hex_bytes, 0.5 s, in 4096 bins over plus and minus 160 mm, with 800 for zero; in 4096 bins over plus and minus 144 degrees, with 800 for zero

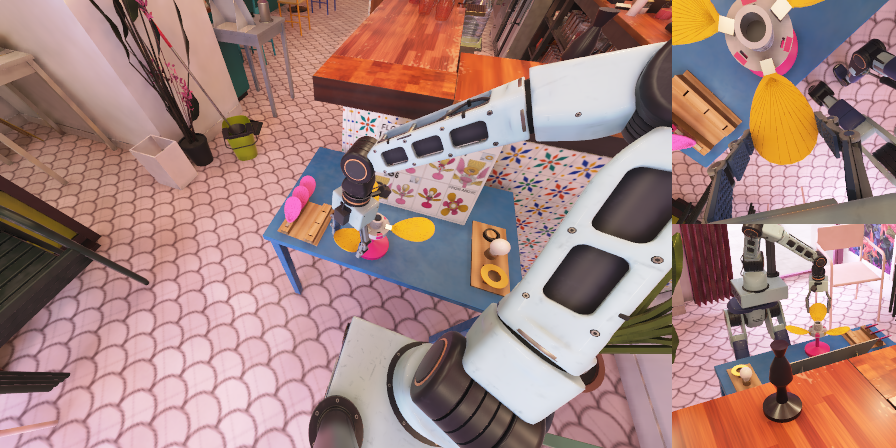R 35 559 325, -6 100 -4, 67 1 -74, 88. Base. Camera 732, 0 83 56, 100 0 0

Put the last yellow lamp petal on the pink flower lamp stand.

7F88078118037FB7FF46D800800800
